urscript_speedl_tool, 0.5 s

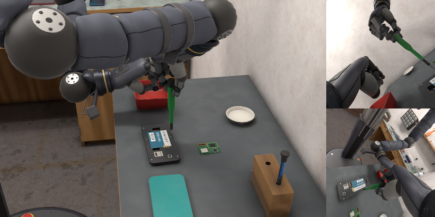R 15 470 780, 8 99 14, -75 -3 66, 3, tips 16 34 124, 16 59 125, 6 45 63, -10 43 56, -22 42 50. L 8 526 901, 83 49 25, -51 86 2, 0, tips 21 -44 80, 18 -48 125, 6 -43 74, -10 -40 67, -22 -39 60. Base. Camera 1489, 0 56 83, 100 1 0

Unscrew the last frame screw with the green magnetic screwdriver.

speedl(in_tool([-0.017, -0.012, 0.001, 0.00, 0.00, 0.00]), a=5) # right
rq_move(255) # right
set_thumb([0.000, 0.000, 0.000]) # right
set_index([0.000, 0.000, 0.000]) # right
set_middle([0.000, 0.000, 0.000]) # right
set_ring([0.000, 0.000, 0.000]) # right
set_little([0.000, 0.000, 0.000]) # right
speedl(in_tool([0.000, 0.000, 0.000, 0.00, 0.00, 0.00]), a=5) # left
rq_move(255) # left
set_thumb([0.000, 0.000, 0.000]) # left
set_index([0.000, 0.000, 0.000]) # left
set_middle([0.000, 0.000, 0.000]) # left
set_ring([0.000, 0.000, 0.000]) # left
set_little([0.000, 0.000, 0.000]) # left
set_base([0.000, 0.000, 0.000])
